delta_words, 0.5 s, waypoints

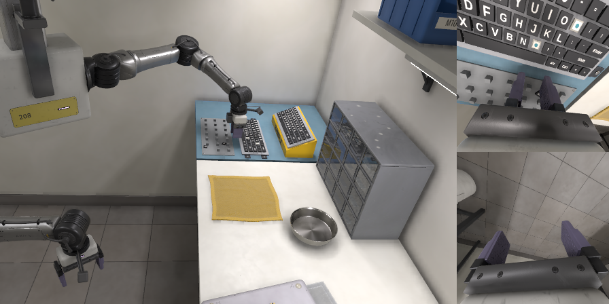R -340 896 673, 0 100 0, -79 0 -61, 94. L 108 797 1347, 0 100 0, 20 0 -98, 30. Camera 1591, 5 55 83, 100 -9 0

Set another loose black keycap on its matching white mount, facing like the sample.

R right 0 cw 1 L left 63 down 8 near 43 ccw 8
